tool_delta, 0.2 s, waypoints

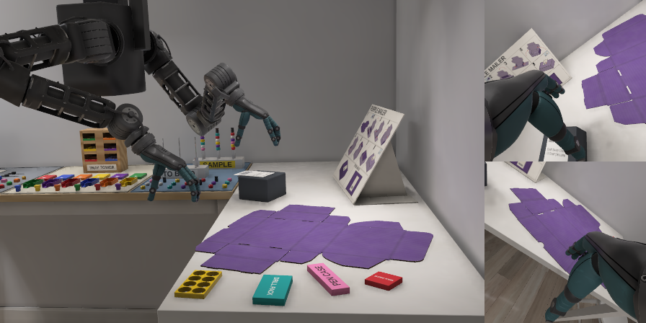R -189 316 1359, 1 100 1, 99 0 -13, 96, tips 15 -12 123, 21 106 124, 4 106 125, -13 107 122. L 32 227 1640, 0 100 0, -99 0 13, 96, tips 15 12 123, 21 -106 124, 4 -106 125, -13 -107 122. Base. Camera 422, -1 17 99, 100 5 0

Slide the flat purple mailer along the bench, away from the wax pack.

R500500500500500500500 L500500500500500500500 B547500500
